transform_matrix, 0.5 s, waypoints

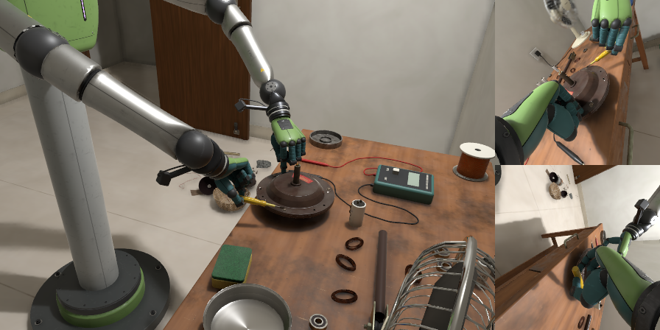R 689 -8 782, 50 21 -84, -48 87 -7, 3, tips 17 33 106, 18 58 108, 6 46 62, -11 43 55, -22 42 50. L 694 178 778, 19 -15 -97, -75 62 -24, 0, tips 21 -44 80, 17 -48 125, 6 -44 75, -10 -40 66, -22 -38 60. Camera 1103 -649 1318, -47 73 -50, 84 54 1
right matrix: -0.721 -0.480 0.500 0.689 -0.438 0.875 0.209 -0.008 -0.538 -0.068 -0.840 0.782; gripper: 0.003; thumb: 0.017 0.033 0.106; index: 0.018 0.058 0.108; middle: 0.006 0.046 0.062; ring: -0.011 0.043 0.055; little: -0.022 0.042 0.050
left matrix: -0.638 -0.747 0.187 0.694 -0.770 0.620 -0.147 0.178 -0.006 -0.238 -0.971 0.778; gripper: 0.000; thumb: 0.021 -0.044 0.080; index: 0.017 -0.048 0.125; middle: 0.006 -0.044 0.075; ring: -0.010 -0.040 0.066; little: -0.022 -0.038 0.060

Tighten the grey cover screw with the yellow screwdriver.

right matrix: -0.721 -0.480 0.500 0.691 -0.437 0.875 0.208 -0.007 -0.537 -0.068 -0.841 0.776; gripper: 0.000; thumb: 0.018 0.042 0.102; index: 0.020 0.049 0.102; ring: -0.010 0.043 0.055
left matrix: -0.640 -0.747 0.183 0.693 -0.769 0.623 -0.145 0.178 -0.006 -0.233 -0.972 0.774; thumb: 0.022 -0.045 0.081; index: 0.017 -0.045 0.124; little: -0.022 -0.038 0.061
